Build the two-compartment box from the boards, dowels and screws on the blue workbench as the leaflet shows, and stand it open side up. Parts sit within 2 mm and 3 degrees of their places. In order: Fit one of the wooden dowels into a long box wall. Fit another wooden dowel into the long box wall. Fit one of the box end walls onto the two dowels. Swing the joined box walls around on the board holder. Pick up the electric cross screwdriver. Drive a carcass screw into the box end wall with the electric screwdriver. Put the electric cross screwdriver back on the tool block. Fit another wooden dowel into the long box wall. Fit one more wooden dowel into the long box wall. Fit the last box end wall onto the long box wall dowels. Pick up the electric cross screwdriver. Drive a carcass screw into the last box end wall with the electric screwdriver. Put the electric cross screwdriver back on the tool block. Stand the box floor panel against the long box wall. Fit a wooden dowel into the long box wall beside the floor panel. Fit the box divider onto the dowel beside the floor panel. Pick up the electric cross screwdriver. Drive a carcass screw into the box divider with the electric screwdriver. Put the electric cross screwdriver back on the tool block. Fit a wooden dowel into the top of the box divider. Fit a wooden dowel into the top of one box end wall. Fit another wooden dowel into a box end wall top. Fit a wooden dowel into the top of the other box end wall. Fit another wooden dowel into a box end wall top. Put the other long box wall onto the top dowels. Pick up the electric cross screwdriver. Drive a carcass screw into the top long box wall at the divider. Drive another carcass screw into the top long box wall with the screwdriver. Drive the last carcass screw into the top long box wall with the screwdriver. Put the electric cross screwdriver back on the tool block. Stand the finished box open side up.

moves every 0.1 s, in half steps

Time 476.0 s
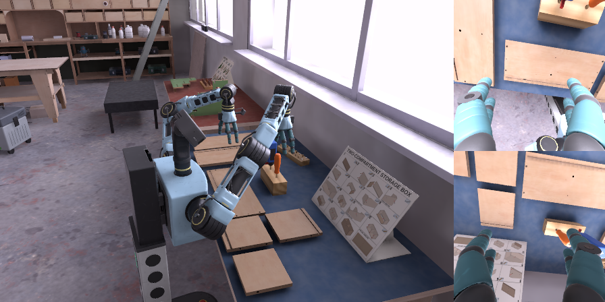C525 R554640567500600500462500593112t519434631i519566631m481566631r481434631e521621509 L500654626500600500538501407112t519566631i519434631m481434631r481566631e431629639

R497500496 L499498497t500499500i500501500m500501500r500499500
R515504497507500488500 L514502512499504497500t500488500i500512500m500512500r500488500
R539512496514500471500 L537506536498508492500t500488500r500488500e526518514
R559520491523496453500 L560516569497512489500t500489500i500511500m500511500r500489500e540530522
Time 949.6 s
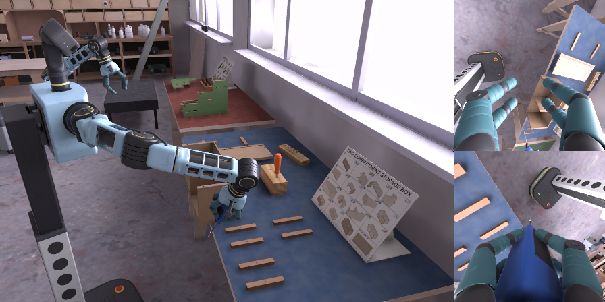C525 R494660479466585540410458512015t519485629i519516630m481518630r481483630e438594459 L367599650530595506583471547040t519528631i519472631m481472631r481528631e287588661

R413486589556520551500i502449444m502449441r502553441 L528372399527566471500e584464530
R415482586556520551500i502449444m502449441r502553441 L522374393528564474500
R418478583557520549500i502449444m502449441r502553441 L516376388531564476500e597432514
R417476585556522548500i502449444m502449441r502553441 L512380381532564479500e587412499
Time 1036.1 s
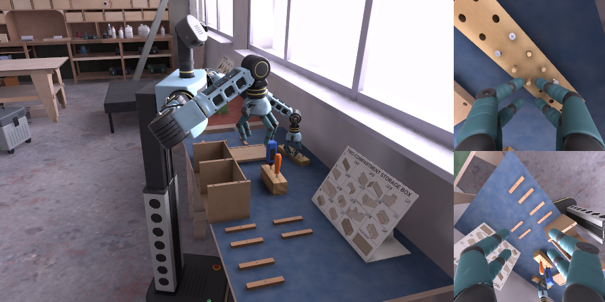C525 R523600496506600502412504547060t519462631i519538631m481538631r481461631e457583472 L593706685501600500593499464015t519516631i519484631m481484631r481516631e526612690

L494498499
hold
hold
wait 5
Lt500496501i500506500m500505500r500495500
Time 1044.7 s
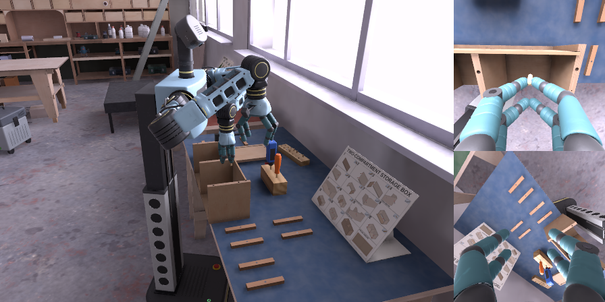C525 R523600496506600503412504547060t519462631i519538631m481538631r481461631e457583474 L498657569500600501523501403003t519510631i519491632m481494631r481507630e531579635

Li498510496 B485540500
Li498510496 B482547500
Li498510496 B482547500
Li498510496 B485538500
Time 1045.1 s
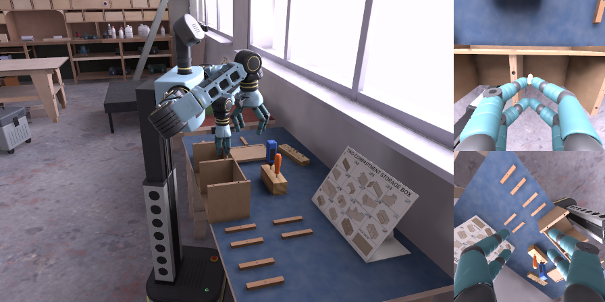C525 R518599518506600502412505547060t519462631i519538631m481538631r481461631e453583493 L493657590501600500523500403003t519510631i519491632m481494631r481507630e527579654

Li498510495 B491523500
Li498510495
Li498510496
Li498510496
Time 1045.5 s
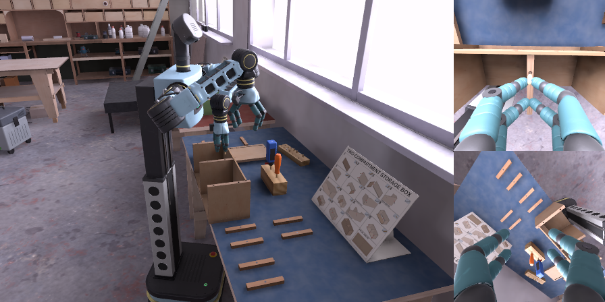C525 R517599524506600502412504547060t519462631i519538631m481538631r481461631e451583499 L491657596501600500523500403003t519510631i519491632m481494631r481507630e525579659

Li498510496
Li498511496
Li498511496
Li498511496
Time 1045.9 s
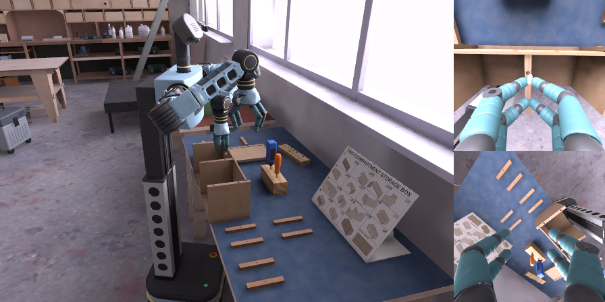C525 R517599523506600502412504547060t519462631i519538631m481538631r481461631e452583499 L492657595501600500523500403003t519510631i519491632m481494631r481507630e526579660

Li498511495
Li498511495
Li498511495
Li498510496
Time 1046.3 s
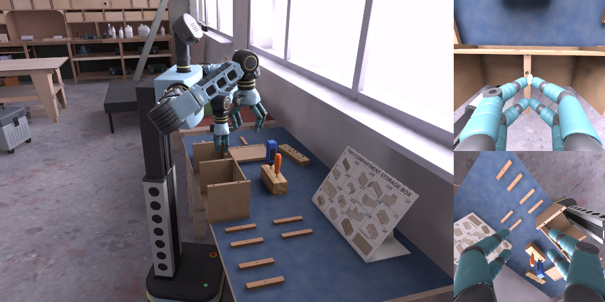C525 R517600522506600503412504547060t519462631i519538631m481538631r481461631e451583499 L492657594501600501523500403003t519510631i519491632m481494631r481507630e526579659

Li498510496
Li498510496
L496504503i498511495
L496516503i498511495
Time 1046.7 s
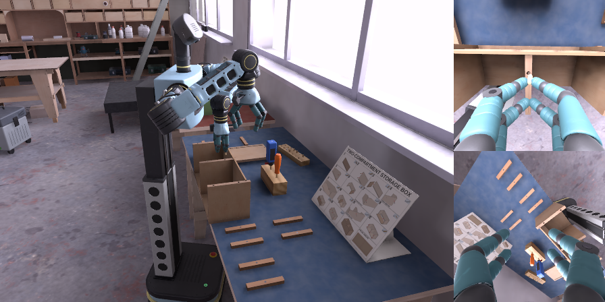C525 R517600523506600502412504547060t519462631i519538631m481538631r481461631e451583499 L492657595501600500523500403003t519510631i519491632m481494631r481507630e526579659

L494524503i498511495
L494526506i498511496
L494520506i498510496
L496512507497500501500i498511495
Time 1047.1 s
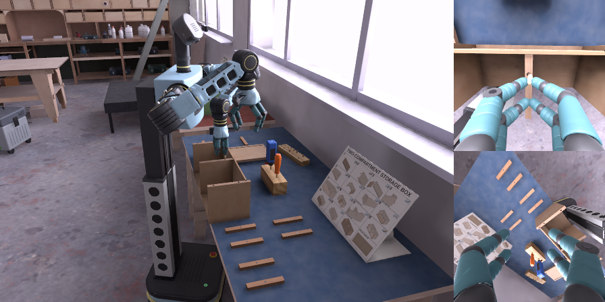C525 R517600522506600502412504547060t519462631i519538631m481538631r481461631e451583499 L491661595501600500523500403003t519510631i519491632m481494631r481507630e526581658

L497504505i498511495
Lt499494498i499511495
Li499511495
Li499511495
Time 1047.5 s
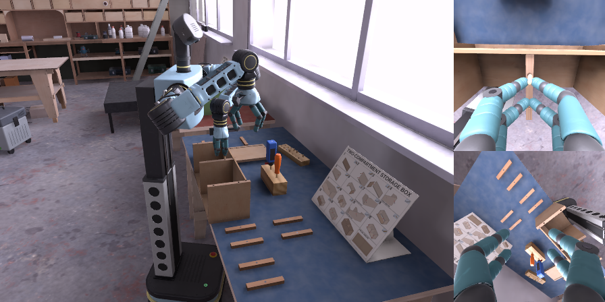C525 R517600522506600502412504547060t519462631i519538631m481538631r481461631e451583499 L491661595500600499523499403003t519510632i519491632m481494631r481507630e526581659

Lt500494498i499510496
Li499510496
Li498510496
Li498510496
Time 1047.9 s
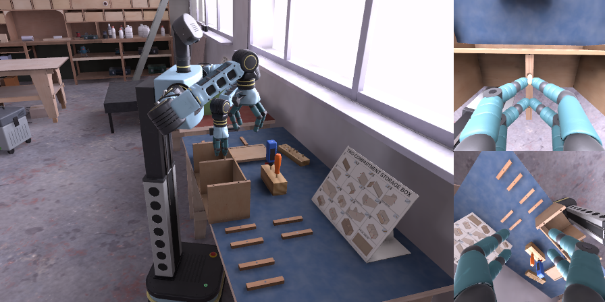C525 R517600522506600502412504547060t519462631i519538631m481538631r481461631e451583499 L491661595500600499523499403003t519510632i519491632m481494631r481507630e526581659

Li498510496
Li498510496
Li498510496
Li498510496
Li498510496
L498500504i498510496
Li498510496
Li498510496
Li498510496
Li498510496
Li498510496
Lt500493497i498511495m500505497
L498504504503500499500i498512495m500506497r500494497
L496508503504500497500i498512495
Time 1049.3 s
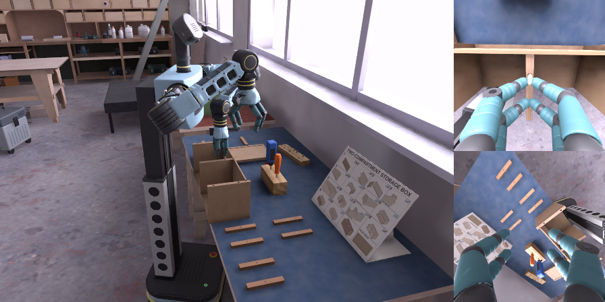C525 R517600522506600502412504547060t519462631i519538631m481538631r481461631e451583499 L491662595500600500523500403003t519510632i519491632m481494630r481506630e526581659

L496512503i498512495
L496510503i498512495
L498510504i498512495
L498508504i498512495
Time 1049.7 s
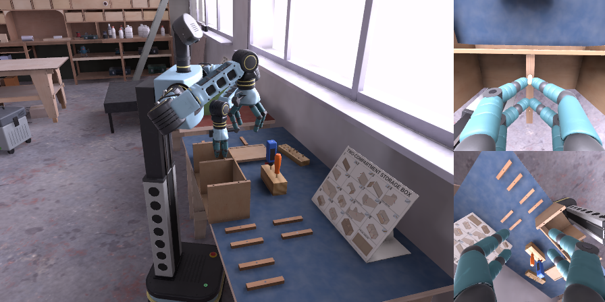C525 R517600522506600502412504547060t519462631i519538631m481538631r481461631e451583499 L491664595501600501523501403003t519510632i519491632m481494630r481506630e526582658

L498506504i498512495
Li498512495
Li498511495
Li498511495
Li498511495
Li498511495
Li497511495
Li497511495
Li497511495
Li497511495
Li497511495
Li497511495
Lt500496499i498506498m500503499r500497499
Lt500499500i500501500m500501500r500499500
Lt500502500i500498500m500498500r500502500
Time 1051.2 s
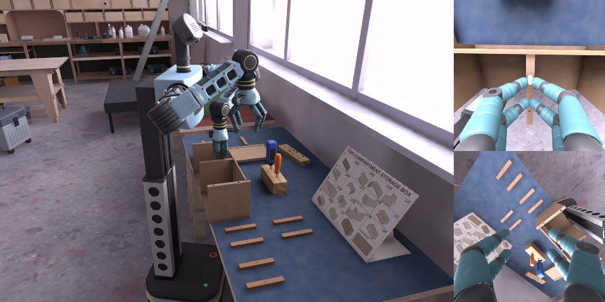C525 R517600522506600502412504547060t519462631i519538631m481538631r481461631e451583499 L491664595501600501523501403004t519511632i519491632m481494631r481507630e526582657

Lt500504500i500496500m500496500r500504500
Lt500509499i500490499m500490500r500509500
Lt500513499i500486499m500486500r500514500
Lt500508499i500489499m500488500
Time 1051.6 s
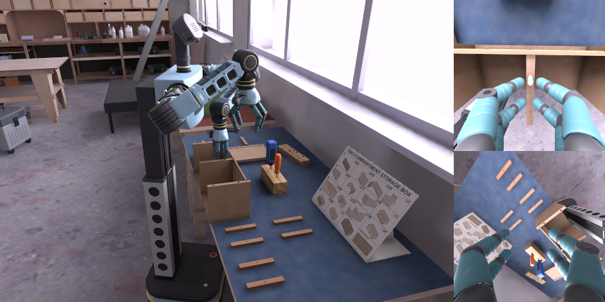C525 R517600522506600502412504547060t519462631i519538631m481538631r481461631e451583499 L491664596501600501523501403022t519520631i519482632m481485631r481515630e526582657

Li500494500r500508501
Li500498500
hold
Lr500501500
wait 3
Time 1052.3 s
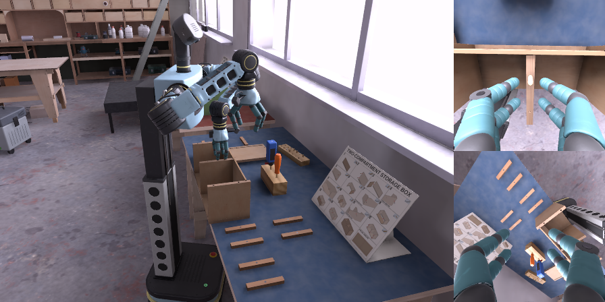C525 R517600522506600502412504547060t519462631i519538631m481538631r481461631e451583499 L491664595501600501523501403031t519523631i519477631m481478631r481523631e526582657

L503510504m500499500
L511530504499500502500
L516552504
L512568502
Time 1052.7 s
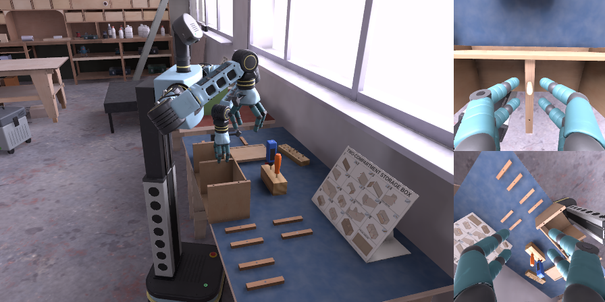C525 R517600522506600502412504547060t519462631i519538631m481538631r481461631e451583499 L492668596500600501523501403031t519523631i519477631m481477631r481523631e526584658

L505574503
L501574503
L498568504
L497554505
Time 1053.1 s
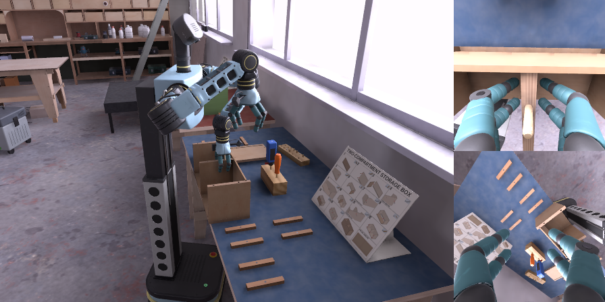C525 R517600522506600502412504547060t519462631i519538631m481538631r481461631e451583499 L493682596500600501523501403031t519523631i519477631m481477631r481523631e526591655

L498540504
L498530504
L499524502
L498526504
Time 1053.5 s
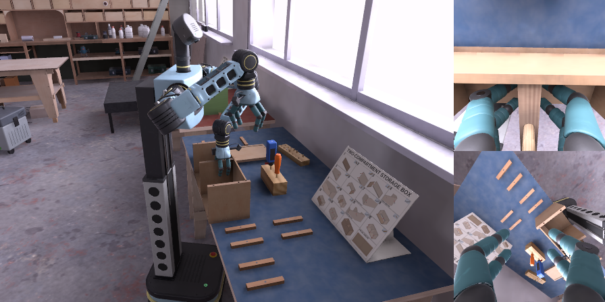C525 R517600523506600502412504547060t519462631i519538631m481538631r481461631e451583499 L493686596500600501523501403031t519523631i519477631m481477631r481523631e525594654

L498530504e499534502
L498532504e500540504
L498536504e501542507
L498540504499500502500
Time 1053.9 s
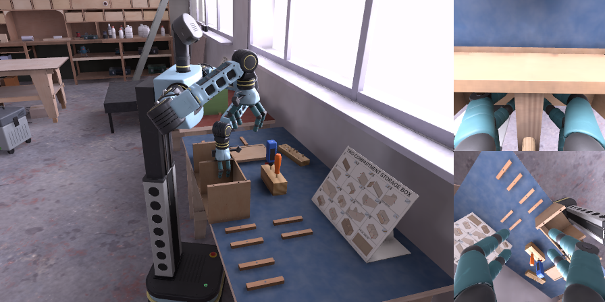C525 R517600523506600502412504547060t519462631i519538631m481538631r481461631e451583499 L493688595501600500523500403031t519523631i519477631m481477631r481523631e525597655

L500538504
hold
L499532506
hold
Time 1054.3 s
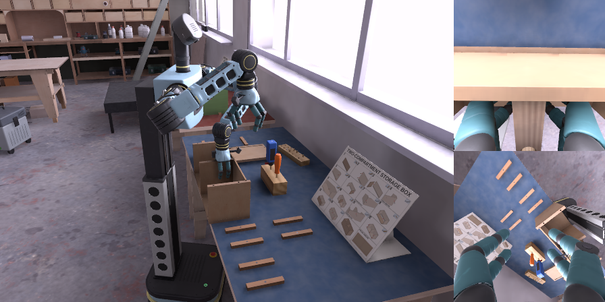C525 R517600523506600502412504547060t519462631i519538631m481538631r481461631e452583499 L493690595501600500523500403031t519523631i519477631m481477631r481523631e525599655

hold
hold
L500492504
L500454504
L499402502
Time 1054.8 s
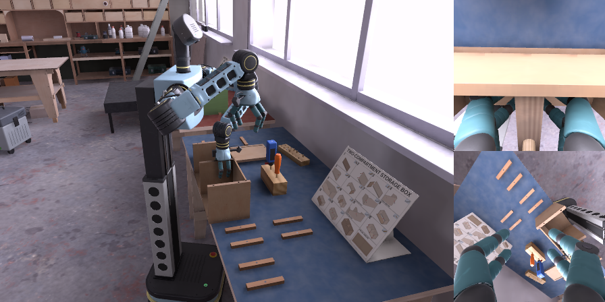C525 R517600522506600503412504547060t519462631i519538631m481538631r481461631e452583499 L493686595500600500523500403031t519523631i519477631m481477631r481523631e526598656

L496358503t500496500i500506500m500504500r500495500
L498338508502500501500
L506344519505500503500t500496500i500506500m500504500r500495500
L535384549518498510500t500496500m500504500r500496500
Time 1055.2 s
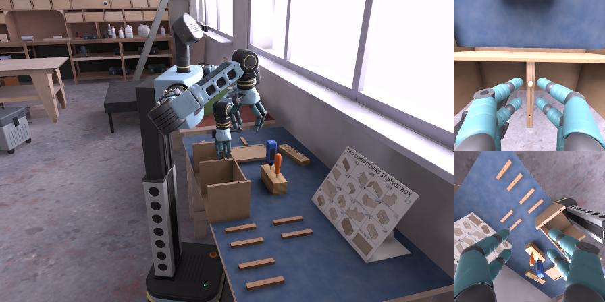C525 R517600523506600502412504547060t519462631i519538631m481538631r481461631e452583499 L494662597500600501523501403021t519519631i519482631m481481631r481518631e527586661

L565430586528496520500t500499500i500502499m500501500r500498499
L586462618534494530500t500488496i500519492m500518494r500481493
L591472638532492538500t500498500i500501500m500502500r500499500
L585468649523486542500t500489496i500517493m500517493r500483493
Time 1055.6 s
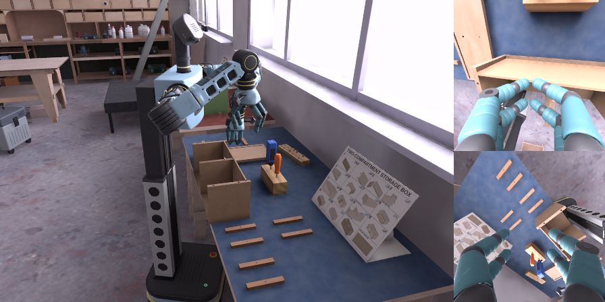C525 R517600522506600503412504547060t519462631i519538631m481538631r481461631e452583499 L507655615483597517525521405005t519512629i519491629m481489629r481509629e531584677

L580464650509480541500t500504502i500492503m500494503r500508503
L579470648495468527500
L586486643485456508500
L595512631486450488500e444502654
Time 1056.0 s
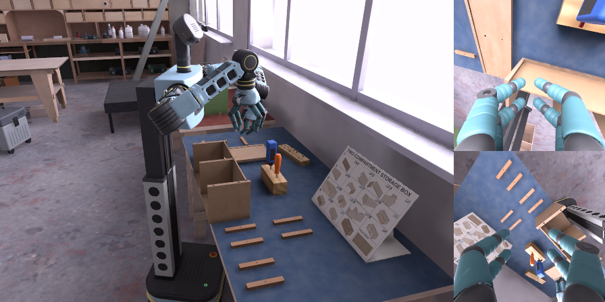C525 R517600523506600503412504547060t519462631i519538631m481538631r481461631e451583499 L521651638468594509540522411014t519515631i519486631m481485631r481515631e528586705

L605536621495450477500
L609554614507454474500m500499500
L611564610515456476500
L608570611522460480500
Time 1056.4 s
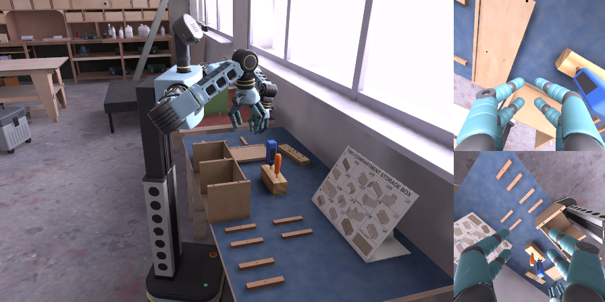C525 R517600523506600502412504547060t519462631i519538631m481538631r481461631e451583499 L537658654477597503561517423015t519516631i519485631m481484631r481516631e520588721

L607572613524462486500
L603574615523464487500
L601576616521464491500
L604580611516464491500
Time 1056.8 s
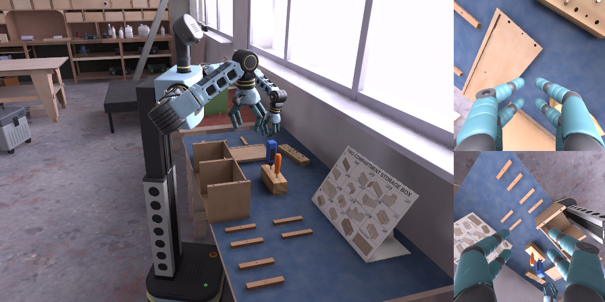C525 R517600523506600502412504547060t519462631i519538631m481538631r481461631e451583499 L554670672482598510577521440015t519516631i519485631m481484631r481516631e519592723

L607584604510466490500e514534478
L613588589501468485500e520540468
L616590575494472478500
L611584556489476474500
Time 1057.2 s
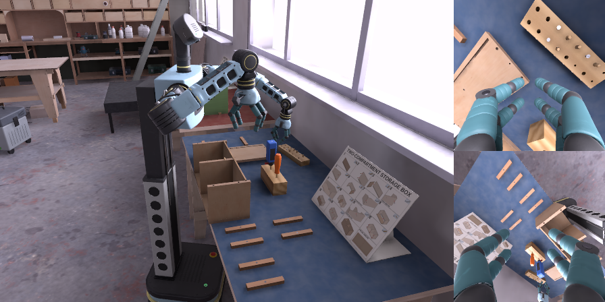C525 R517600523506600502412504547060t519462631i519538631m481538631r481461631e451583499 L575686687486599508589516457015t519516631i519485631m481484631r481516631e522598719

L599574540488482473500
L579558527488486475500
L557544517491490479500
L533526511494494485500
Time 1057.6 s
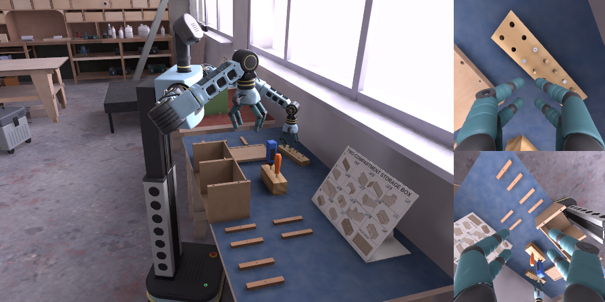C525 R517600523506600502412504547060t519462631i519538631m481538631r481461631e451583499 L587695691496600502593505464015t519516631i519485631m481484631r481516631e524606713

hold
hold
hold
L499500502499500497500
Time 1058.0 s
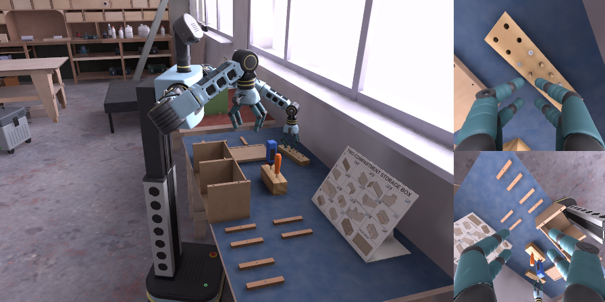C525 R517600523506600502412504547060t519462631i519538631m481538631r481461631e451583499 L589697692499600500594501465015t519516631i519485631m481484631r481516631e524607712

hold
hold
L497498501
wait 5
L498498499
hold
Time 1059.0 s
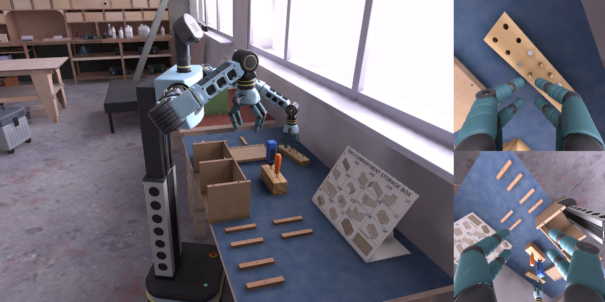C525 R517600523506600502412504547060t519462631i519538631m481538631r481461631e451583499 L590697692500600500594500465015t519516631i519485631m481484631r481516631e524607713

hold
hold
L496516498
L496530498
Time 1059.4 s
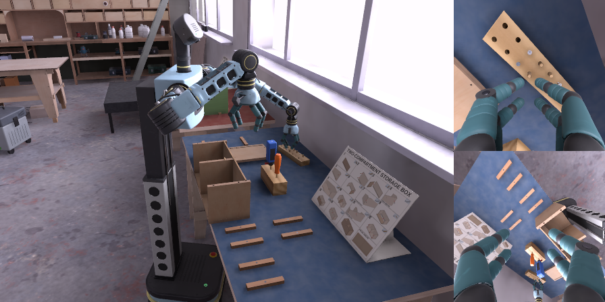C525 R517600523506600502412504547060t519462631i519538631m481538631r481461631e451583499 L590698692500600500594500465015t519516631i519485631m481484631r481516631e524608712

L496538498
L498534499
L496530498
L498526499
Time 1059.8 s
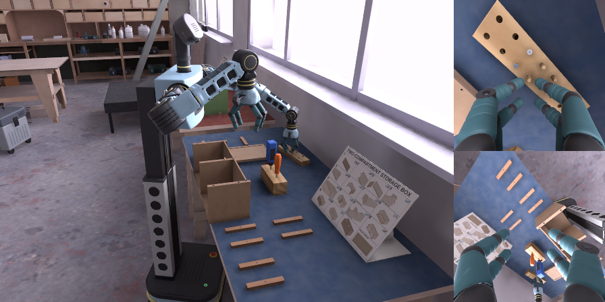C525 R517600523506600502412504547060t519462631i519538631m481538631r481461631e451583499 L590704691500600500594500465015t519516631i519485631m481484631r481516631e524611709

L497518501
hold
hold
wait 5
L496498503t500495500i500504500m500505500r500495500
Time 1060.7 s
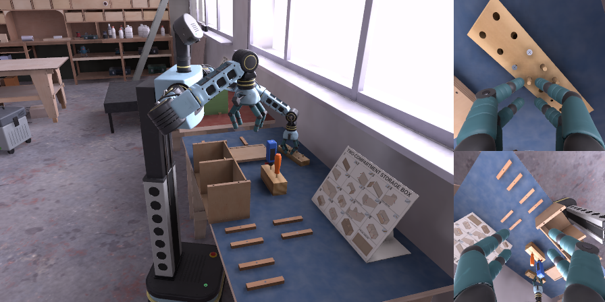C525 R517600523506600502412504547060t519462631i519538631m481538631r481461631e451583499 L590706691500600500594500465015t519516631i519485631m481484631r481516631e524613707

hold
Lt500495500i500505500m500505500r500495500
Lt500495500i500505500m500505500r500495500
Lt500495500i500505500m500505500r500495500
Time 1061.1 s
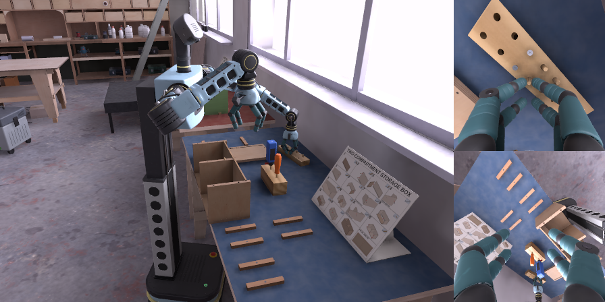C525 R517600523506600502412504547060t519462631i519538631m481538631r481461631e451583499 L589706691500600500594500465006t519510631i519489631m481489631r481511631e524613708

Lt500501500i500499500m500505500r500495500
L497498501t500498499i500502499m500501499r500499499
Lt500495498i500508497m500505498r500495498
Lt500494498i500509497m500506497r500495497
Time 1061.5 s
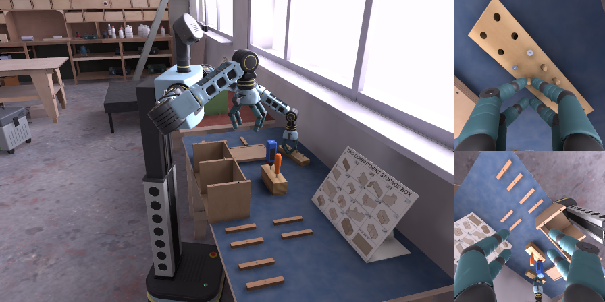C525 R517600523506600502412504547060t519462631i519538631m481538631r481461631e451583499 L589706691500600500594500465005t519509631i519489631m481493631r481507631e524613708

hold
hold
L497486501m500504498
L497472501
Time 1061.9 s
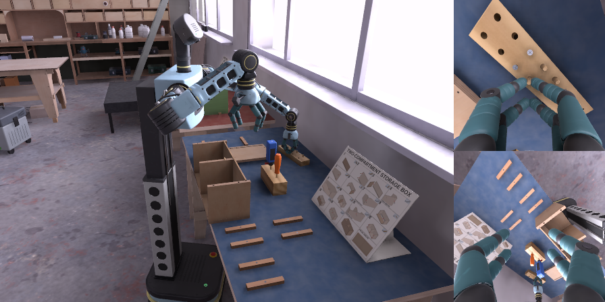C525 R517600523506600502412504547060t519462631i519538631m481538631r481461631e451583499 L589705691500600500594500465004t519509631i519489631m481494630r481507630e524613708

L497456501
L496446498500502500500
L493428483498508504500
L490410460497520510500
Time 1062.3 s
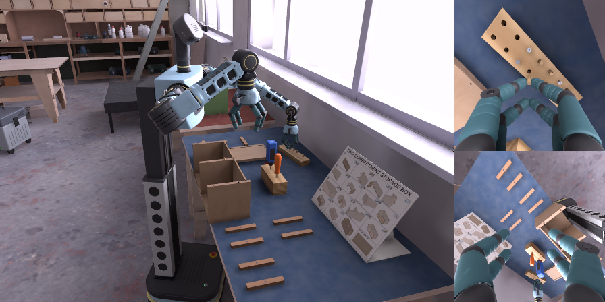C525 R517600523506600502412504547060t519462631i519538631m481538631r481461631e451583499 L589695690500600500593500463004t519509631i519489631m481494630r481506630e524608712

L485400428497536519500
L480398403496552525500
L477398387496564525500
L475398384497570523500
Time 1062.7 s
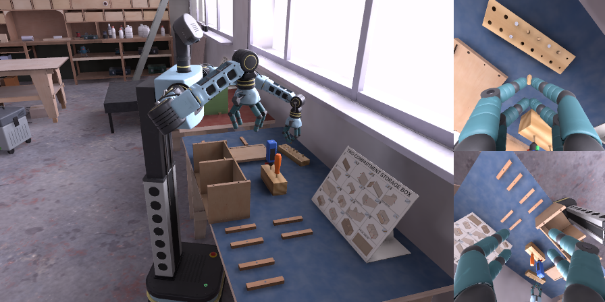C525 R517600523506600502412504547060t519462631i519538631m481538631r481461631e451583499 L586679675488599500578510438004t519509631i519489631m481494630r481506630e526601708

L473400387498572517500
L471404391499574511500
L469410394499574506500
L468416396498574499500e513454448
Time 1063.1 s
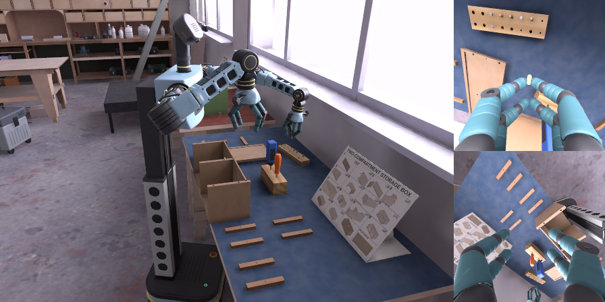C525 R517600523506600502412504547060t519462631i519538631m481538631r481461631e451583499 L582664657483598506546513412004t519509631i519489631m481494630r481506630e530595700

L463422396498572495500
L457428395499572490500
L448432390498572487500
L435436385497570485500
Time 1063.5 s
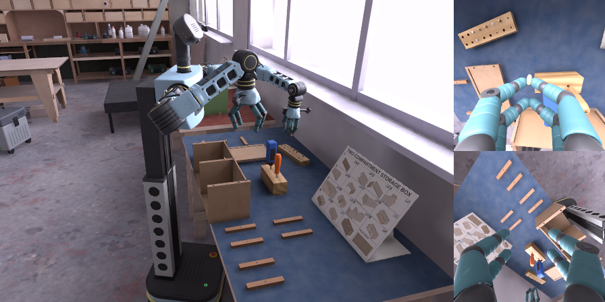C525 R517600522506600502412504547060t519462631i519538631m481538631r481461631e451583499 L575652639493599511507511401004t519509631i519489631m481494630r481506630e531587693

L419440385495564484500
L402448387492554485500
L386460395491540488500
L375474403490524493500
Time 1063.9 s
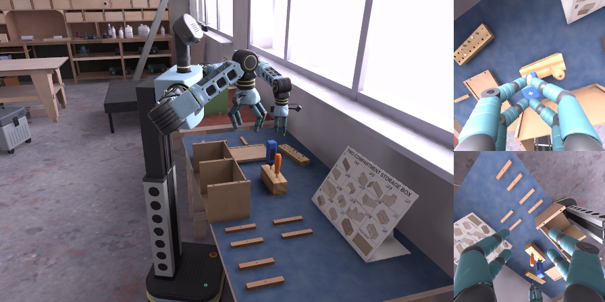C525 R517600522506600502412504547060t519462631i519538631m481538631r481461631e451583499 L562645623504600508481509402004t519509631i519489631m481494630r481506630e530581689

L375504407491506500500
L385530410491492504500
L409556416491486509500
L435564423491486509500
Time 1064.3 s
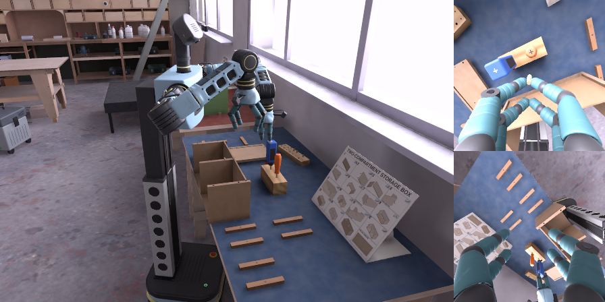C525 R517600522506600502412504547060t519462631i519538631m481538631r481461631e451583499 L542649606503600504480504402004t519509631i519489631m481494630r481506630e531582681

L460560440492488507500
L476548457493492505500
L486530476
hold
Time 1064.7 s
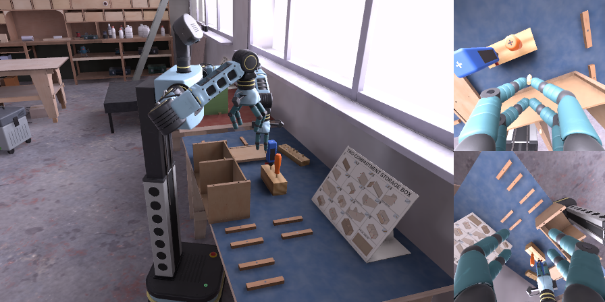C525 R517600522506600502412504547060t519462631i519538631m481538631r481461631e451583499 L538656598500600501484501401004t519509631i519489631m481494630r481506630e531587674

hold
hold
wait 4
L500500504
hold
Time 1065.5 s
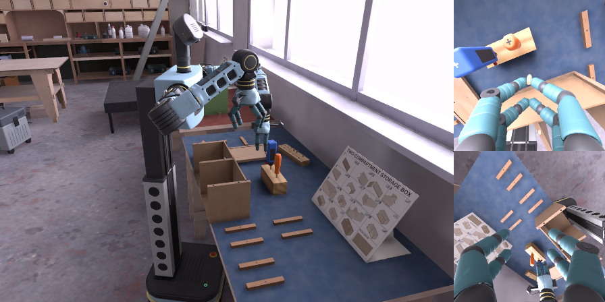C525 R517600522506600502412504547060t519462631i519538631m481538631r481461631e451583499 L538657598500600500485500401004t519509631i519489631m481494630r481506630e531587673

hold
hold
hold
B497501503
B488502511
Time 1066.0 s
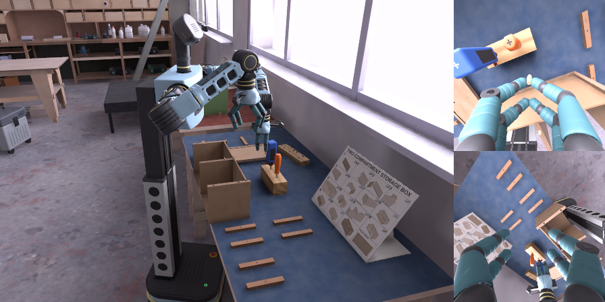C525 R517600523506600503412504547060t519462631i519538631m481538631r481461631e451583499 L538657598500600500485500401004t519509631i519489631m481494630r481506630e530588674

B475504522
B462506534
B451508544
B443509551
